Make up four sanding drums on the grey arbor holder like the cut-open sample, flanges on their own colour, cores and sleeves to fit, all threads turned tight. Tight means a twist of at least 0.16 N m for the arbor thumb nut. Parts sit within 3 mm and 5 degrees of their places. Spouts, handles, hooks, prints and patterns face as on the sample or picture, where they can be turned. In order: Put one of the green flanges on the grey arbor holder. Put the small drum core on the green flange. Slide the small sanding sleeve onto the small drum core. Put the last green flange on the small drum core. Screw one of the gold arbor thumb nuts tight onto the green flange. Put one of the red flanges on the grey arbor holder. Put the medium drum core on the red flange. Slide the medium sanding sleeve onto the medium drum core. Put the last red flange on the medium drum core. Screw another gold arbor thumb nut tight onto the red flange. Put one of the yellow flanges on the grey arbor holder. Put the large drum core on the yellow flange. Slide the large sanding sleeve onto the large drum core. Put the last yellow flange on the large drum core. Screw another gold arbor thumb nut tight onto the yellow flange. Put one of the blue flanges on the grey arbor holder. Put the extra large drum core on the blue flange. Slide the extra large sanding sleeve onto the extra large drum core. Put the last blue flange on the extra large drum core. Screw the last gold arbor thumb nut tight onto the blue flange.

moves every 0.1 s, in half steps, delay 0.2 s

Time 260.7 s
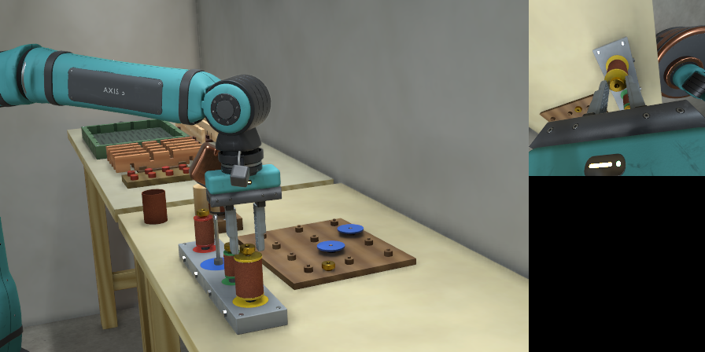C514 R490600537501600500410501456030

R498498500500536502500
R498498500500606500500
R498498500500638500500
R498498500500646500500
R498498500500646500500
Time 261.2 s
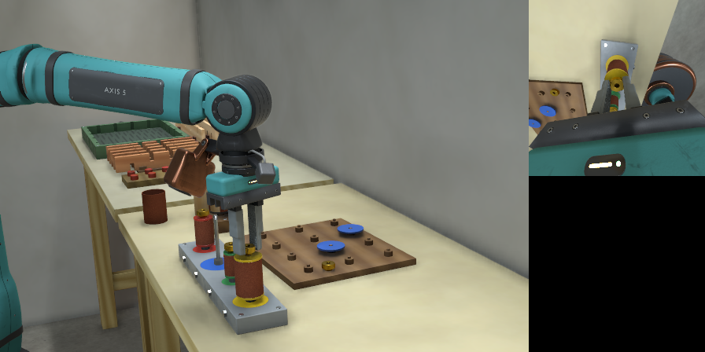C514 R490600537500600500412500452022

R498498500500644500500
R498498500500646500500
R498498500500646500500
R498498500502646500500
R498498500502644500500
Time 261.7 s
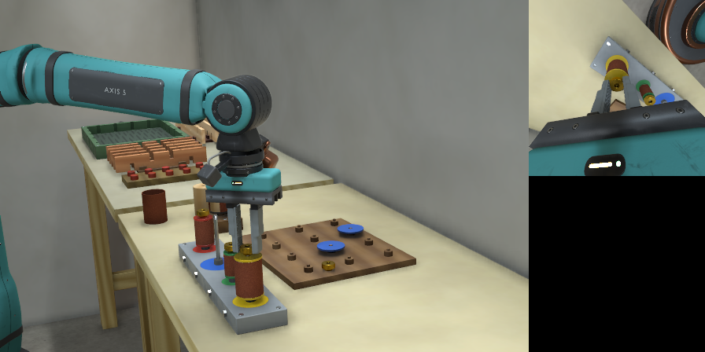C514 R490600537500600500415500552022

R498498500502644500500
R498498500500646500500
R498498500500646500500
R498498500500646498500
R498498500500646498500
